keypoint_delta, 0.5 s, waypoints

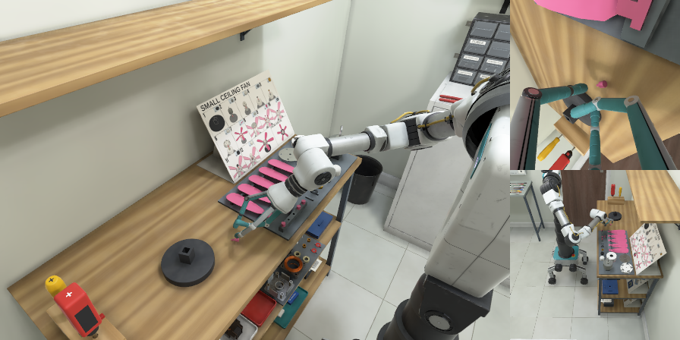R -45 704 615, -70 71 -11, 48 36 -80, 35, tips 0 -20 200, -28 -16 169, -17 10 199. Base. Camera 1544, 0 61 79, 100 0 0

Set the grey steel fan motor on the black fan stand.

R499533501498497503503500496t500500500i498499494m500500500 B500500500
